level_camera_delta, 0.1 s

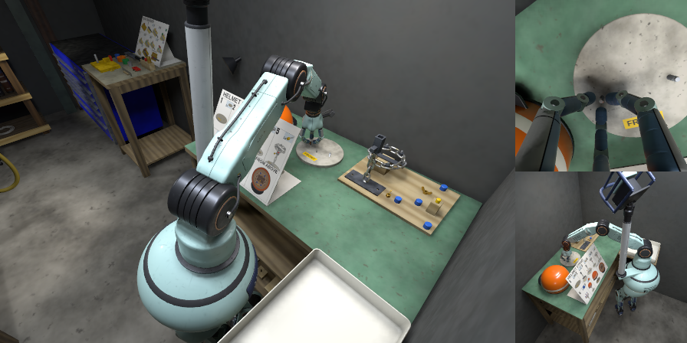R 236 691 996, 10 98 16, -18 17 -97, 17, tips 0 -18 145, 14 8 144, -14 8 144. Base. Camera 738, -1 66 75, 100 1 0

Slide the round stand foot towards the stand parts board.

R499509500500500500496t500503499i497498499m503498499 B500500500
